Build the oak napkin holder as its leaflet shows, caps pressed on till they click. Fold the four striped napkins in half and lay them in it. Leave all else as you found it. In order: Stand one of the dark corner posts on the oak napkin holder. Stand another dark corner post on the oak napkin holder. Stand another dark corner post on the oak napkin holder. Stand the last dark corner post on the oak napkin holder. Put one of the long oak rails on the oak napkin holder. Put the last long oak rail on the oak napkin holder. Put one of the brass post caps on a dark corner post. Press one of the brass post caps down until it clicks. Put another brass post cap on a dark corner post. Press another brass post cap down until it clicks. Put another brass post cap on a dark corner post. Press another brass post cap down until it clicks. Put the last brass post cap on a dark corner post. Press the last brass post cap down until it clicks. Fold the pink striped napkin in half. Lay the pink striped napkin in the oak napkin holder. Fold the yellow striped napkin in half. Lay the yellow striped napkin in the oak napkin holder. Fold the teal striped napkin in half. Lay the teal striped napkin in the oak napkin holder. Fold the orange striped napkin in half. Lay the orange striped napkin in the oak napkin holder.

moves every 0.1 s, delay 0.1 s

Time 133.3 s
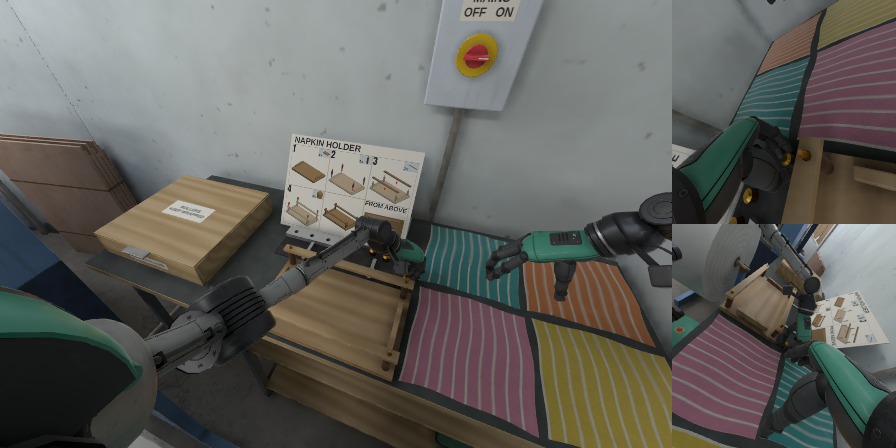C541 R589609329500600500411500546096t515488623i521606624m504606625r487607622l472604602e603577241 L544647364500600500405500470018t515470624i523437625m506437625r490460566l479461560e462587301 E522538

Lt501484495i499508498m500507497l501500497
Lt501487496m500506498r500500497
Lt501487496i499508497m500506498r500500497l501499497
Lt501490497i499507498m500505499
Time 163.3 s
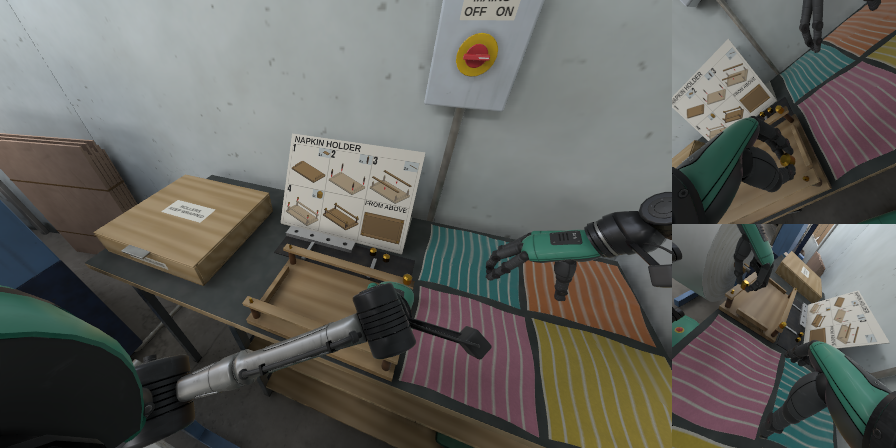C541 R589609329500600500411500546096t515488623i521606624m504606625r487607622l472604602e603577241 L524618311500600500468500405012t515468624i524441625m507440625r490458556l478458551e437602280 E522538

L497507489t500495499i500501500m499502499l500501501
L499506496t500497499r500500501l500501501
L500505500499500500500r500501502l500501502
L500503500m500502499r500501502
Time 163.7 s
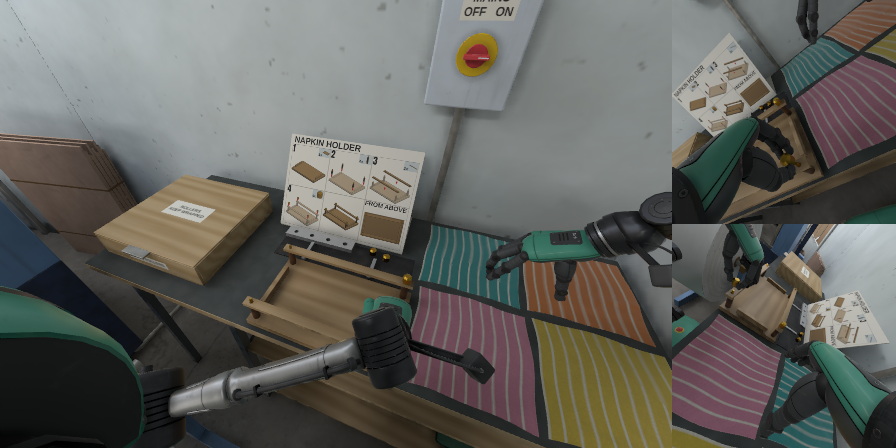C541 R589609329500600500411500546096t515488623i521606624m504606625r487607622l472604602e603577241 L522621307500600500471500404013t515468624i524441625m506440625r490458557l478459552e436603277 E522538

Lr500501502l501501502
Lt501496499
Lt501495499i499502499m500503499
L500500500t501494499r500499499l500500499
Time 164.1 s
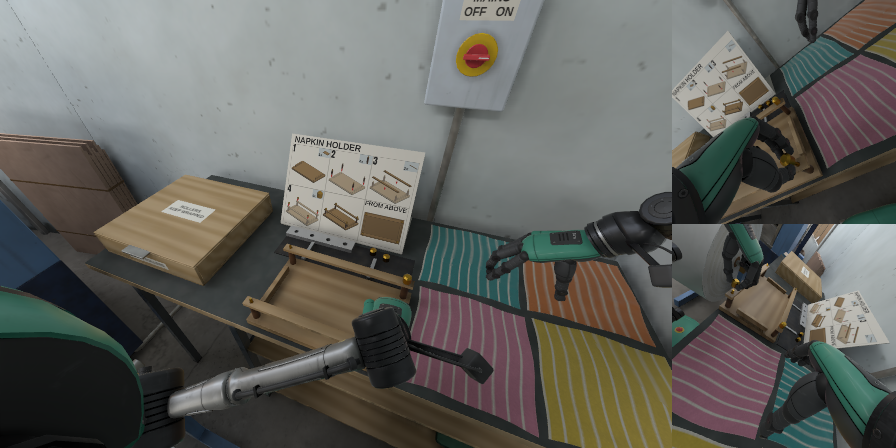C541 R589609329500600500411500546096t515488623i521606624m504606625r487607622l472604602e603577241 L523621307500600500471500404013t515468624i524441625m506440625r490459560l479460554e436603277 E522538

Li499503499m500504499
Ll500499499
hold
Lt500495499m500503499
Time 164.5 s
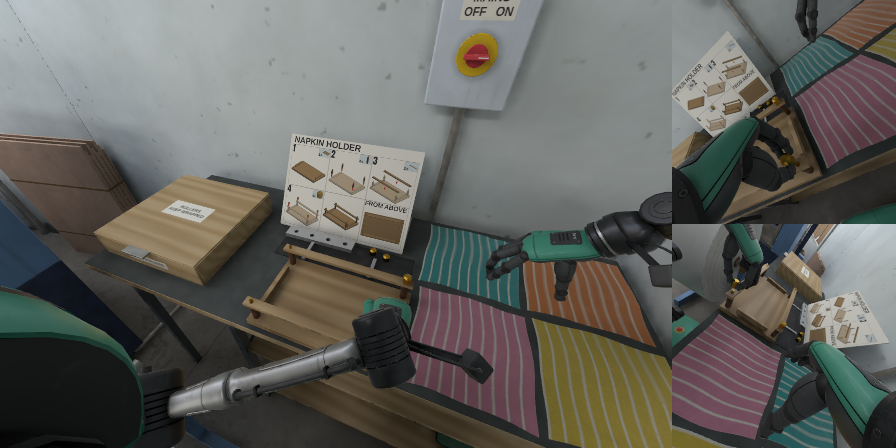C541 R589609329500600500411500546096t515488623i521606624m504606625r487607622l472604602e603577241 L523621307500600500471500404012t516468624i524441625m506440625r490458559l479459553e436603277 E522538

Lt500497499i500502500m500502499
L500500500i500501500r500501501l500501501
L500502500
L500503499501500500500t500498499m500501499r500501502l500501502
L500504499m500501500r500500502
